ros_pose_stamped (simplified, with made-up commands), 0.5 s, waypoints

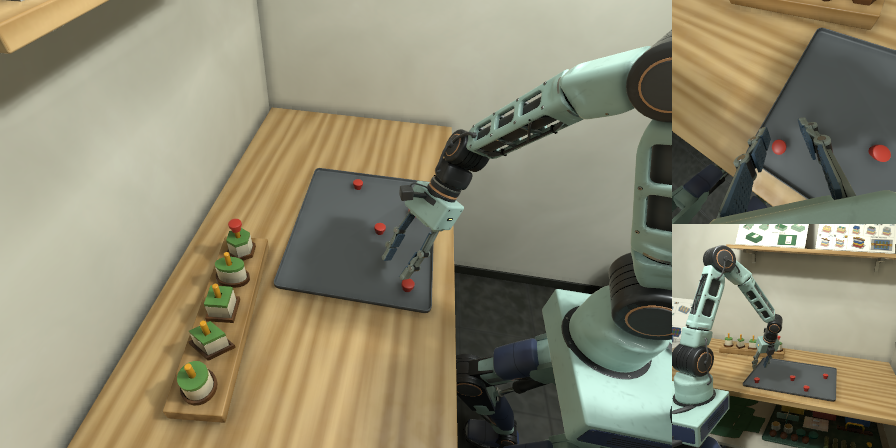R 421 -125 911, 33 32 -89, 69 -73 -1, 51. Base. Camera 454 461 1606, 13 -69 -71, -98 -20 1
pose: {position: {x: 0.4206, y: -0.1247, z: 0.9113}, orientation: {x: -0.904, y: -0.357, z: -0.217, w: 0.090}}
gripper: {position: 0.0515}
base: {forward: 0.0000, left: 0.0000, turn_left: 0.000}

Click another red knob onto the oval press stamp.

pose: {position: {x: 0.3879, y: -0.1244, z: 0.9015}, orientation: {x: -0.893, y: -0.385, z: -0.211, w: 0.099}}
base: {forward: 0.0000, left: -0.0001, turn_left: 0.000}
